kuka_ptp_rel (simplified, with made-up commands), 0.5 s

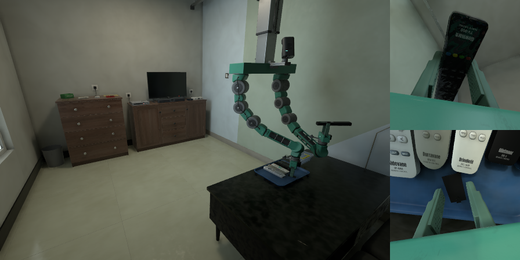R joints -32 5 27 38 155 84 160, 404 19 493, 0 0 -100, -46 89 0, 39. L joints -2 17 6 41 -113 -156 20, 469 220 924, 0 0 100, 71 -71 0, 43. Torso joints 187. Base. Camera 1189 -1225 1279, -86 41 -31, 43 90 0

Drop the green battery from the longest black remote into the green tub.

R: PTP_REL {A1 -0.53, A2 -11.91, A3 13.25, A4 11.30, A5 -6.86, A6 16.52, A7 -6.38}
L: PTP_REL {A1 0.04, A2 1.19, A3 -1.56, A4 -0.17, A5 1.47, A6 -1.67, A7 1.51}
L: GRIP(19.7)
SET_torso({t1 2.9})
